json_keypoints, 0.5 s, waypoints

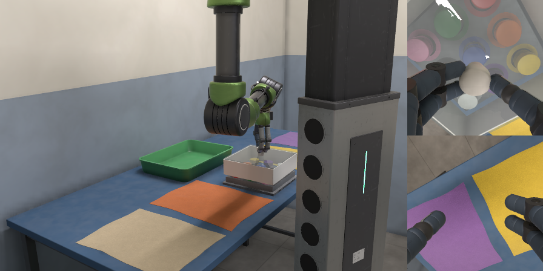R 359 -499 228, 0 1 -100, 0 100 1, 60, tips 0 -39 145, 12 38 146, -12 38 146. L 307 -64 133, 1 0 -100, 94 -34 0, 22, tips 0 21 145, 12 -18 146, -12 -17 146. Base. Camera -779 835 555, 83 -50 -26, -52 -85 -3
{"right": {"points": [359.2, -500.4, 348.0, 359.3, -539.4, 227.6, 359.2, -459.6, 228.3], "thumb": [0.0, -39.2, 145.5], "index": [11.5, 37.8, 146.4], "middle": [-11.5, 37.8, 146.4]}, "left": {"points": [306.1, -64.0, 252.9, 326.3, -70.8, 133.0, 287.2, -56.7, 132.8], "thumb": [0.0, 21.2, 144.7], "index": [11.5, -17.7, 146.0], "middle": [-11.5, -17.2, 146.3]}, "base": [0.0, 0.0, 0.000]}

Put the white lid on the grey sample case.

{"right": {"points": [359.2, -500.5, 347.9, 359.2, -539.7, 227.6, 359.2, -459.6, 228.2], "thumb": [0.0, -38.7, 144.9], "index": [11.5, 37.6, 146.4], "middle": [-11.5, 37.6, 146.4]}, "left": {"points": [306.9, -66.1, 250.0, 318.8, -69.7, 129.9, 293.5, -60.5, 130.1], "thumb": [0.0, 1.4, 136.8], "index": [11.5, -0.8, 139.0], "middle": [-11.5, -0.3, 139.3]}}
